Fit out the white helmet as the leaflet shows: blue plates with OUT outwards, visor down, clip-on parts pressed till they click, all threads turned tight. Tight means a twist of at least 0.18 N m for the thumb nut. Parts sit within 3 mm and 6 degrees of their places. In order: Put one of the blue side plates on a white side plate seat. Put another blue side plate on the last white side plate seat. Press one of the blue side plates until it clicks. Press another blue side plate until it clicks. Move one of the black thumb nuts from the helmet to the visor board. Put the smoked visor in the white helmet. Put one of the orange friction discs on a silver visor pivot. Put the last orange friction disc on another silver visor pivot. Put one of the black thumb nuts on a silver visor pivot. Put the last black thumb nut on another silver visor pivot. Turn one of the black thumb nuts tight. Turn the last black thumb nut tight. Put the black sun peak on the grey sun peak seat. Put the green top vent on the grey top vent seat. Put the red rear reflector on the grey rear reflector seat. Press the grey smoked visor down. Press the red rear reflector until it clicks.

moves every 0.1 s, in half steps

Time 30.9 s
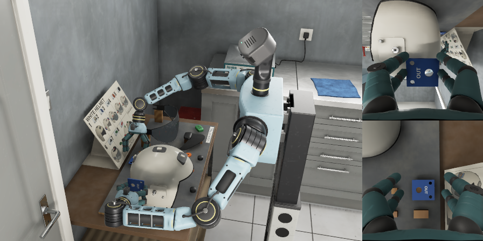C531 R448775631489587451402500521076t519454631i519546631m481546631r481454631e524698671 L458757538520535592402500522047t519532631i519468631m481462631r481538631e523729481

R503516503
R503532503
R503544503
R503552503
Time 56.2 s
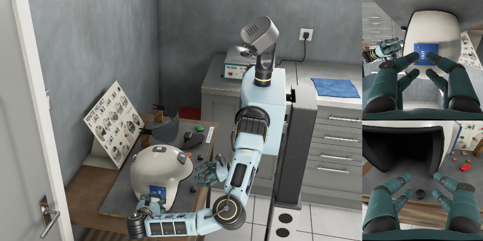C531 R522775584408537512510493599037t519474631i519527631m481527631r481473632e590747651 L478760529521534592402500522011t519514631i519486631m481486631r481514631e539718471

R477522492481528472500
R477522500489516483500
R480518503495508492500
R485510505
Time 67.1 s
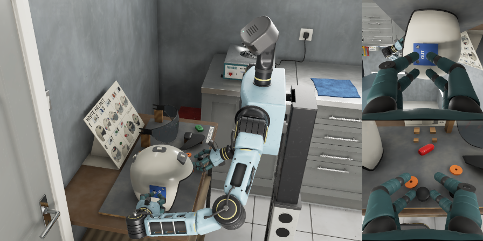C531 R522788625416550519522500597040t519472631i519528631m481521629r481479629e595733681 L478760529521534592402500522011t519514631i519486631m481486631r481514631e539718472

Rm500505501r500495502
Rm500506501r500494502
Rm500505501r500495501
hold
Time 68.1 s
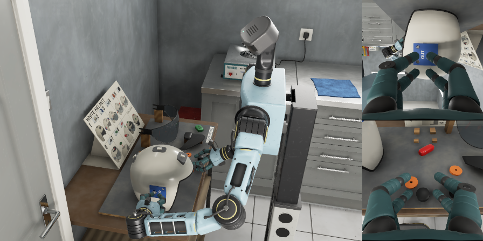C531 R522788625416550519522500597040t519472631i519528631m481528631r481472631e595733681 L478760529521534592402500522011t519514631i519486631m481486631r481514631e539718472

R504474501
R504470501
R502468501
R502472501
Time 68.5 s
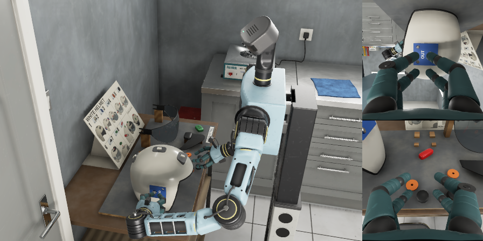C531 R522783625416551519522500598040t519472631i519528631m481528631r481472631e596732682 L478760529521534592402500522011t519514631i519486631m481486631r481514631e539718472

R502478501
hold
hold
hold
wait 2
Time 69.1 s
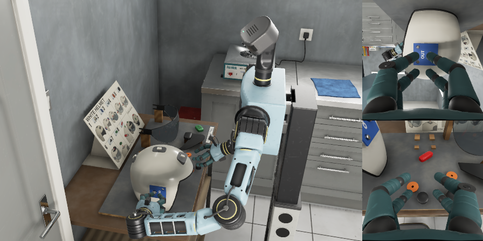C531 R522781625416550519522500597040t519472631i519528631m481528631r481472631e596731683 L478760529521534592402500522011t519514631i519486631m481486631r481514631e539718472

L499500504 B498501500
L495500509 B495503499
L490498511 B492504499
L487498512 B490505499
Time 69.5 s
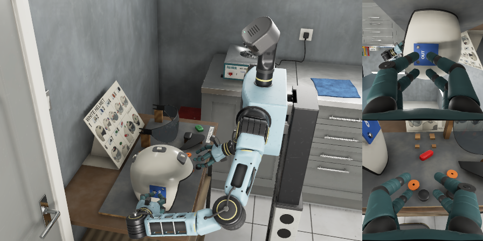C531 R524781624416550519522500597040t519472631i519528631m481528631r481472631e598731681 L478760529521534592403500522011t519514631i519486631m481486631r481514631e540719471

R503498499 L482498515500498500500 B488506499
L478498520 B488507498
L478498520 B489506498
L481500517 B491505498
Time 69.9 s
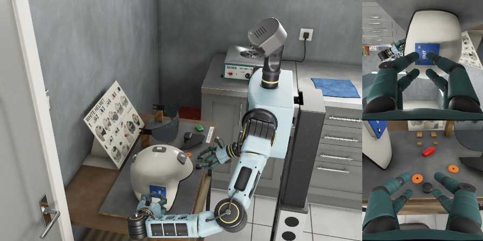C531 R529781620416550520523500597040t519472631i519528631m481528631r481472631e602732678 L479760529521534592402500522011t519514631i519486631m481486631r481514631e540720470

L484500513 B493503499
hold
hold
hold
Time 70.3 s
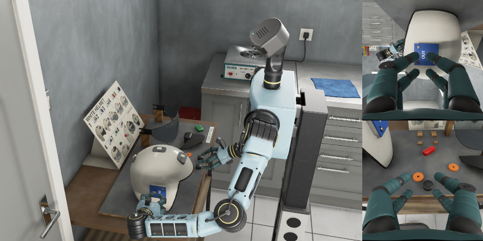C531 R530781620416550520523500597040t519472631i519528631m481528631r481472631e604732676 L478760529521534592402500522011t519514631i519486631m481486631r481514631e540721471

hold
L502498501
hold
hold
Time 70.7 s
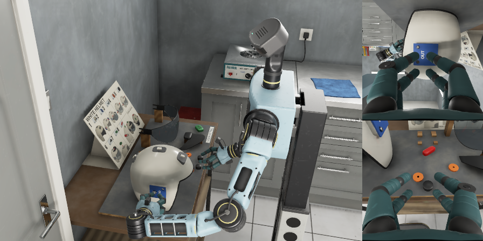C531 R530781620416550520523500597040t519472631i519528631m481528631r481472631e604732677 L478760529521534592402500522011t519514631i519486631m481486631r481514631e540721471

hold
hold
R494498504499494504500t500505500i500494500m500495500r500505500
R486494510500486506500
R472488518498472510500t500505500r500505500
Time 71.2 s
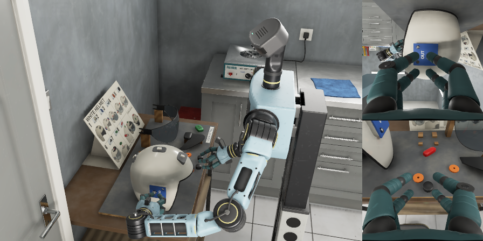C531 R529781620415549518521500598033t519475631i519525631m481525631r481475631e604731678 L478760529521534592402500522011t519514631i519486631m481486631r481514631e540721471

R458484527500460513500t500504499i500494498m500494499r500506499
R444482537499448515500t500513496i500480493m500481494r500519494
R437478543500438513500t500505499i500492498m500493498r500507498
R436476547501434509500t500497501i500505501m500504501r500496501
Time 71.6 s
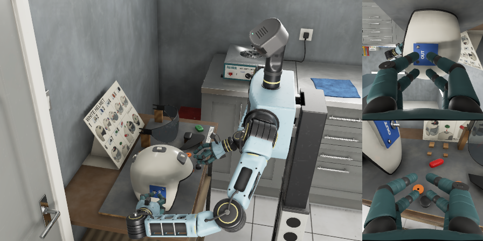C531 R522779623410544500500501600013t519484629i519513628m481514628r481486629e601721688 L478760529521534592402500522011t519514631i519486631m481486631r481514631e540721471

R439474550505434504500i500511503
R445474552510436497500
R451474552512438491500m500503501
R455470554515440488500
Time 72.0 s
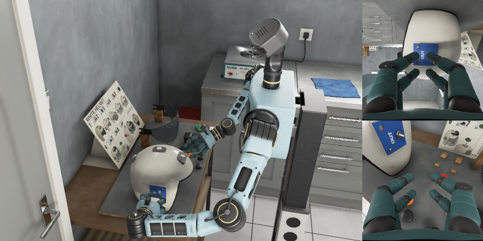C531 R512775630415543469465498594027t519478631i519521630m481521630r481479630e598706697 L478760529521534592402500522011t519514631i519486631m481486631r481514631e540721471

R460468556516442485500
R466464558520446482500e475430523
R470458559520448480500e470434519
R475454563523450477500
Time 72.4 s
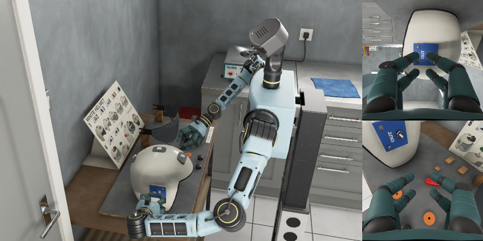C531 R505769639434554448435494576028t519478631i519522631m481522631r481478631e595695700 L478760529521534592402500522011t519514631i519486631m481486631r481514631e540721471

R480452567526452475500
R483450570529454474500
R485450575531458473500
R488448581534460472500
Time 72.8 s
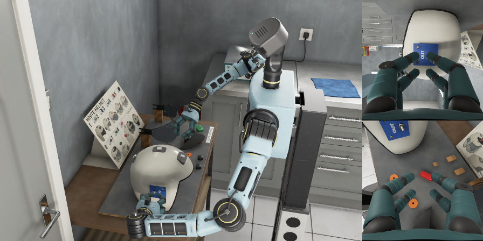C531 R502762650457570443417494556028t519478631i519522631m481522631r481478631e591689702 L478760529521534592402500522011t519514631i519486631m481486631r481514631e540721471

R488446585536462471500
R489446594540464468500
R486446601543466465500
R485452612549468460500
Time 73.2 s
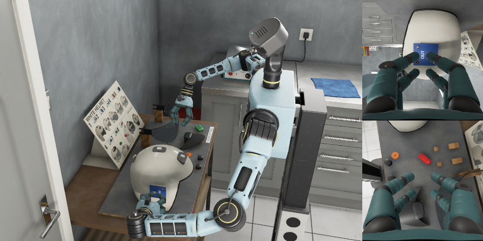C531 R500754665480586452407499537028t519478631i519522631m481522631r481478631e585688701 L478760529521534592402500522011t519514631i519486631m481486631r481514631e540721471

R485460618553470455500e406492483
R485472616555474454500e394490476
R486484608553478453500
R488498585547482460500
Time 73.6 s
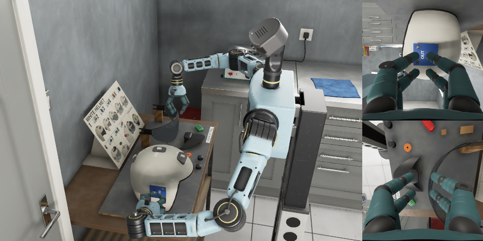C531 R498749684507597477404513524028t519478631i519522631m481522631r481478631e570687698 L478760529521534592402500522011t519514631i519486631m481486631r481514631e540721471

R493510561535486468500
R496520535525490479500
R500524517
hold
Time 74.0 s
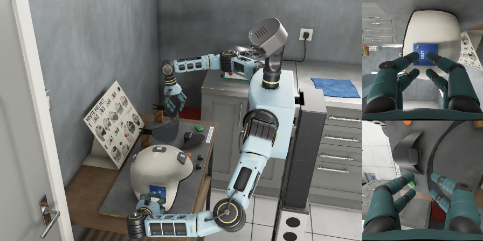C531 R497751692522597494405523521028t519478631i519522631m481522631r481478631e561687694 L478760529521534592402500522011t519514631i519486631m481486631r481514631e540721471

hold
hold
hold
hold
hold
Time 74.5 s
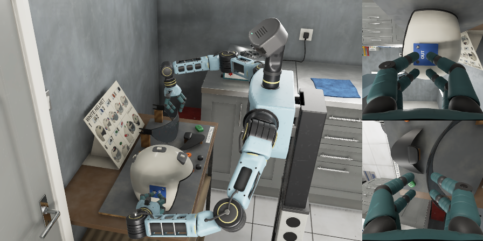C531 R497753693523597495405523521028t519478631i519522631m481522631r481478631e561688694 L478760529521534592402500522011t519514631i519486631m481486631r481514631e540721471

R502500501
R502504501
R500510500
R501522498
R501534498501502498500
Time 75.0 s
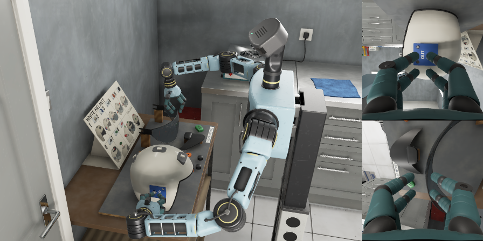C531 R497754693523597495405523521028t519478631i519522631m481522631r481478631e560688694 L478760529521534592402500522011t519514631i519486631m481486631r481514631e540721471

R501542498
R501548498
R501544498500502500500
R503538499
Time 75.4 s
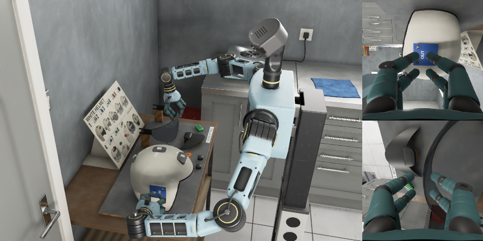C531 R497761692524597495406525522028t519478631i519522631m481522631r481478631e559691692 L478760529521534592402500522011t519514631i519486631m481486631r481514631e540721471

R503526499
R503518499
hold
hold
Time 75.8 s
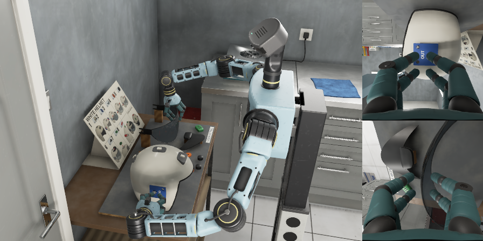C531 R497765692524597495406524522028t519478631i519522631m481522631r481478631e558693692 L478760529521534592402500522011t519514631i519486631m481486631r481514631e540721471

hold
R503500499
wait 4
R503498499
hold
hold
R503498499t500504500i500496500m500496500r500504500
hold
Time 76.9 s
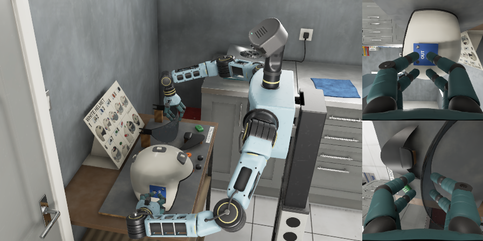C531 R496765692524597495406524522024t519480631i519521631m481520631r481480631e558693692 L478760529521534592402500522011t519514631i519486631m481486631r481514631e540721471

Rt500504500m500496500
Rt500504500i500496500m500496500r500504500
Rt500504500i500496500m500496500r500504500
Rt500504500m500496500
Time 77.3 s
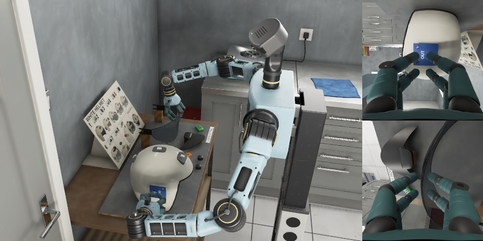C531 R496765692524597495406524522015t519485631i519516631m481515631r481484631e558693692 L478760529521534592402500522011t519514631i519486631m481486631r481514631e540721471

Rt500504500i500496500m500496500r500504500
Rt500504500i500496500m500496500r500504500
Rt500504500m500496500
Rt500504500i500496500m500496500r500504500
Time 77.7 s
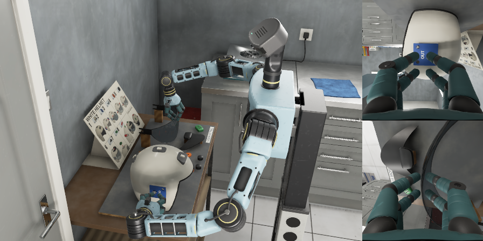C531 R497765692524597495406524522006t519490631i519512631m481511631r481488631e558693692 L478760529521534592402500522011t519514631i519486631m481486631r481514631e540721471

Rt500504500i500496500m500496500r500504500
Rt500504500i500496500m500496500
Rt500499500i500501500m500501500r500504500
Rt500506497i500491496m500491496r500509496
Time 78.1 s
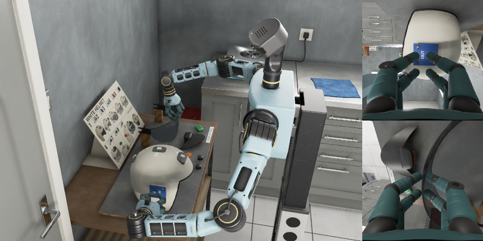C531 R496765692524597495406524522003t519491631i519511631m481510631r481491631e558693692 L478760529521534592402500522011t519514631i519486631m481486631r481514631e540721471

Rt500513494i500480490m500480490r500519490
Rt500518490i500473484m500472483r500525484
Rr500524485
Rt500516491
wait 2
R503492499
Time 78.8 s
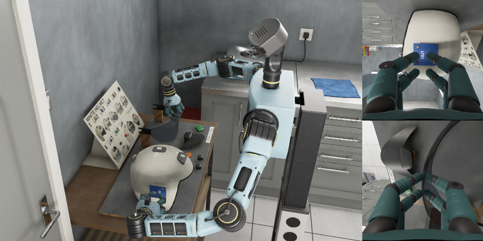C531 R497765692524597495406524522000t519494630i519509630m481508630r481493630e558693692 L478760529521534592402500522011t519514631i519486631m481486631r481514631e540721471

R503484499
R502472494498498499500
R502460488496496501500
R506444472491490501500
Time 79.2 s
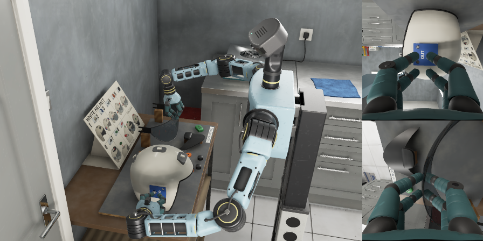C531 R496762691524597494405525522000t519494630i519509630m481508630r481493630e559692692 L478760529521534592402500522011t519514631i519486631m481486631r481514631e540721471

R508434454487484502500
R510426431480476501500e504476508
R512426409475470499500e499476504
R518426394473464499500
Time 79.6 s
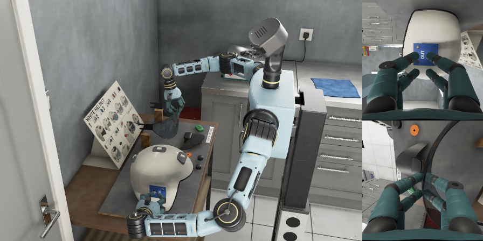C531 R498751682524596488404525509000t519494630i519509630m481508630r481493630e560688694 L478760529521534592402500522011t519514631i519486631m481486631r481514631e540721471

R521430384470462500500
R525432379470462500500
R528436376470462500500
R531438375473464499500
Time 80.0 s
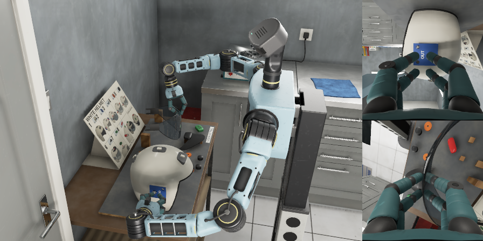C531 R501741664528594479404525485000t519494630i519509630m481508630r481493630e560686694 L478760529521534592402500522011t519514631i519486631m481486631r481514631e540721471

R533440374475464499500
R536444373477466498500
R539446371481468499500e468494482
R544452369488470498500e461492477
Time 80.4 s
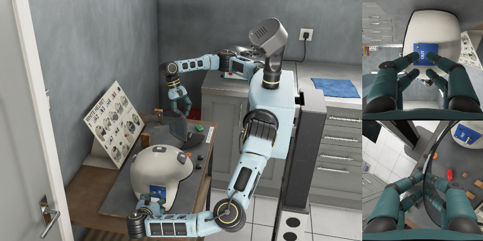C531 R506732644532591474409522465000t519494630i519509630m481508630r481493630e557686692 L478760529521534592402500522011t519514631i519486631m481486631r481514631e540721471

R548456369492474499500e458492474
R550464369501482498500e450490467
R553472368507490498500
R556480369513498498500
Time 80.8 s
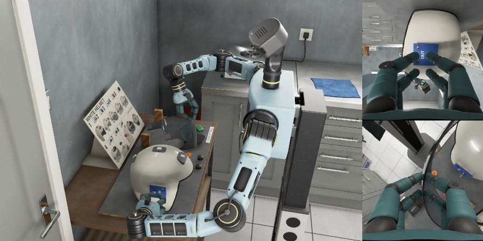C531 R514726623536591477414522454000t519494630i519509630m481508630r481493630e550684688 L478760529521534592402500522011t519514631i519486631m481486631r481514631e540721471

R557486372517506500500
R558492376521516501500
R559498381523524502500t500515492i500474484
R561506386525530503500
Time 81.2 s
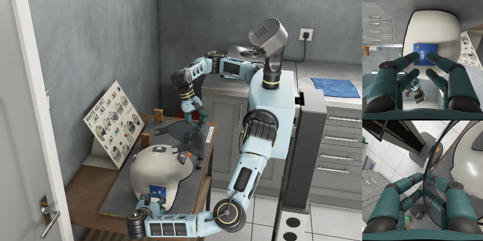C531 R522724604535593486412527462000t519494630i519509630m481508630r481493630e540683678 L478760529521534592402500522011t519514631i519486631m481486631r481514631e540721471

R560512390524534504500
R560520394522538504500
R562526395519540505500
R564534396518542504500e455492407
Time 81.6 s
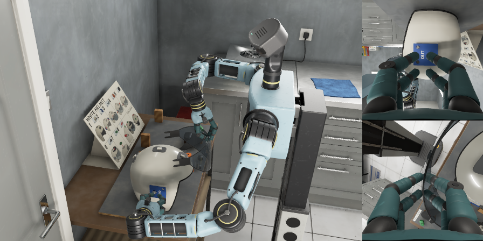C531 R531727587530595492406529483000t519494630i519509630m481508630r481493630e531681665 L478760529521534592402500522011t519514631i519486631m481486631r481514631e540721471

R566542394516542504500e459494402
R563552397514542503500
R557560404512540502500
R542566421509534503500
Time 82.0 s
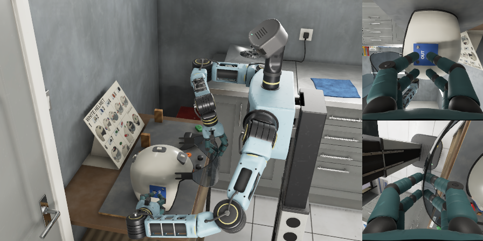C531 R541734571527596495404528507000t519494630i519509630m481508630r481493630e525681650 L478760529521534592402500522011t519514631i519486631m481486631r481514631e540721470

R524572441508528503500
R502576465
R487574483501512503500
R480566497499506502500
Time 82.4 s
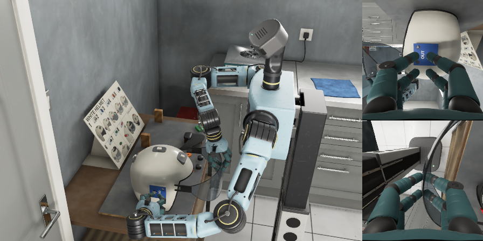C531 R542746563526596496405526519000t519494630i519509630m481508630r481493630e524685641 L478760529521534592402500522011t519514631i519486631m481486631r481514631e540721470

R482556502
R486540503
R492528504
hold
